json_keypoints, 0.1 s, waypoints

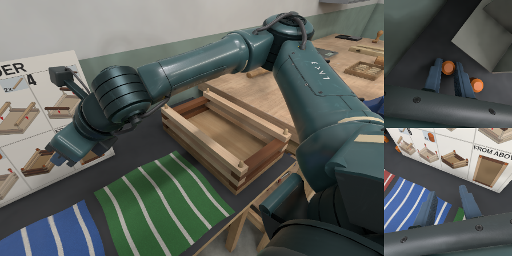R 454 -31 163, 59 45 -67, 61 -79 0, 38. L 636 336 18, 21 -45 -87, -90 -43 0, 21. Base. Head -39 38. Camera 96 -54 424, 61 -50 -61, -63 -78 0
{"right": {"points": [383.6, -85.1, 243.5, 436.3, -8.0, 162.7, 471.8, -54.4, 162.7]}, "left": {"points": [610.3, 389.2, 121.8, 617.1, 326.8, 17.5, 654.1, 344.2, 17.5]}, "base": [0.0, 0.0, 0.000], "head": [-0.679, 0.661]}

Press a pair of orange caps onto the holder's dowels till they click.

{"right": {"points": [383.0, -84.7, 244.1, 436.2, -8.3, 162.9, 471.3, -54.9, 163.0]}, "left": {"points": [609.5, 391.0, 126.6, 620.2, 329.8, 22.6, 649.4, 343.9, 22.4]}, "base": [0.0, 0.2, 0.000], "head": [-0.675, 0.669]}
